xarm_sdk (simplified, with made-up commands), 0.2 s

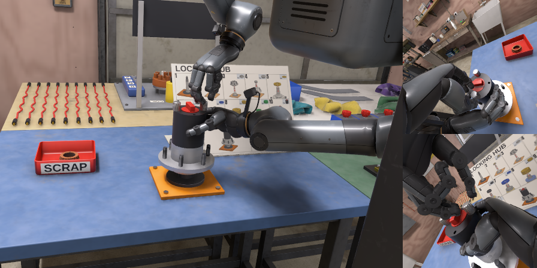R 479 21 169, 43 85 -29, 88 -47 -5, 76, tips 10 1 123, 28 93 125, 6 95 125, -17 96 121. L 468 -14 243, 1 0 -100, 21 -98 0, 25, tips 17 -26 123, 25 -67 124, 6 -68 124, -13 -40 66. Base. Camera -294 539 505, 76 -55 -36, -56 -83 8
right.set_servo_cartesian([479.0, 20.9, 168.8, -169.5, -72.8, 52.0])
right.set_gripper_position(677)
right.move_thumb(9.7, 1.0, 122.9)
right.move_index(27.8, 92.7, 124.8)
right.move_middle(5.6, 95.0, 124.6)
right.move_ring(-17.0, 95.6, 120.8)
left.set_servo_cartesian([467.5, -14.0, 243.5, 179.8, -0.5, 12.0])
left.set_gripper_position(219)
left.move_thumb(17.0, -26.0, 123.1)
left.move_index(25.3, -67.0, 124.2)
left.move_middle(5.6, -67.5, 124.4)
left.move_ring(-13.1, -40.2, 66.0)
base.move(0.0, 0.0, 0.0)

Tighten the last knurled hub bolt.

right.set_servo_cartesian([478.1, 19.9, 170.4, -169.1, -72.9, 51.6])
right.set_gripper_position(545)
right.move_thumb(18.2, 42.8, 118.7)
right.move_index(27.8, 68.7, 124.8)
right.move_middle(3.6, 82.1, 124.6)
right.move_ring(-16.0, 88.6, 121.8)
left.set_servo_cartesian([467.7, -14.0, 242.3, 179.8, -0.5, 39.0])
left.set_gripper_position(222)
left.move_thumb(17.1, -25.4, 123.1)
left.move_index(24.9, -67.1, 124.1)
left.move_middle(5.6, -68.1, 124.5)
left.move_ring(-13.2, -40.2, 66.1)
